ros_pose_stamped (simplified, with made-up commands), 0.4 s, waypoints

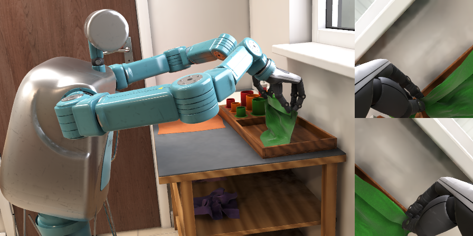R 741 -105 130, 18 1 -98, 98 8 18, 0, tips 16 37 124, 21 50 125, 6 50 125. L 726 88 129, 18 2 -98, -98 -7 -19, 0, tips 15 -39 124, 21 -52 126, 2 -50 124. Base. Camera 359 -1169 442, 4 96 -28, 99 -7 -9
right_pose: {position: {x: 0.7406, y: -0.1048, z: 0.1300}, orientation: {x: 0.677, y: 0.731, z: 0.068, w: 0.063}}
right_gripper: {position: 0.0000}
right_thumb: {thumb_x: 0.0156, thumb_y: 0.0375, thumb_z: 0.1241}
right_index: {index_x: 0.0206, index_y: 0.0502, index_z: 0.1255}
right_middle: {middle_x: 0.0065, middle_y: 0.0495, middle_z: 0.1245}
left_pose: {position: {x: 0.7263, y: 0.0881, z: 0.1293}, orientation: {x: -0.729, y: 0.678, z: -0.062, w: 0.069}}
left_gripper: {position: 0.0000}
left_thumb: {thumb_x: 0.0149, thumb_y: -0.0385, thumb_z: 0.1242}
left_index: {index_x: 0.0213, index_y: -0.0525, index_z: 0.1258}
left_middle: {middle_x: 0.0022, middle_y: -0.0496, middle_z: 0.1245}
base: {forward: 0.0000, left: 0.0000, turn_left: 0.000}

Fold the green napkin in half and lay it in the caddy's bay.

right_pose: {position: {x: 0.7219, y: -0.1050, z: 0.1854}, orientation: {x: 0.678, y: 0.732, z: 0.048, w: 0.047}}
right_thumb: {thumb_x: 0.0195, thumb_y: 0.0700, thumb_z: 0.1080}
right_index: {index_x: 0.0189, index_y: 0.0291, index_z: 0.1142}
right_middle: {middle_x: 0.0052, middle_y: 0.0399, middle_z: 0.1193}
left_pose: {position: {x: 0.7064, y: 0.0876, z: 0.1850}, orientation: {x: -0.733, y: 0.677, z: -0.041, w: 0.049}}
left_thumb: {thumb_x: 0.0199, thumb_y: -0.0724, thumb_z: 0.1072}
left_index: {index_x: 0.0189, index_y: -0.0297, index_z: 0.1145}
left_middle: {middle_x: 0.0047, middle_y: -0.0402, middle_z: 0.1193}
